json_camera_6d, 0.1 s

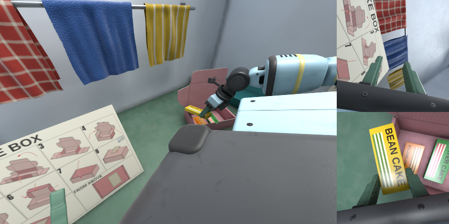R 180 5 558, -34 59 73, 72 -33 60, 50. L -230 177 237, -36 -89 29, 60 -46 -65, 41. Base. Head -57 41. Camera 1282, 0 -75 -66
{"right": {"position": [0.180, 0.005, 0.558], "rotation": [-0.598, -0.738, 0.312, 0.725, -0.332, 0.603], "gripper": 0.050}, "left": {"position": [-0.230, 0.177, 0.237], "rotation": [-0.714, 0.062, -0.697, 0.599, -0.461, -0.655], "gripper": 0.041}, "base": [0.000, 0.000, 0.000], "head": [-1.002, 0.720]}

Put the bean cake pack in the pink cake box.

{"right": {"position": [0.230, -0.001, 0.568], "rotation": [-0.394, -0.826, 0.404, 0.882, -0.215, 0.420], "gripper": 0.040}, "left": {"position": [-0.230, 0.177, 0.236], "rotation": [-0.714, 0.062, -0.697, 0.599, -0.461, -0.655], "gripper": 0.041}, "base": [0.000, 0.000, 0.000], "head": [-1.000, 0.720]}
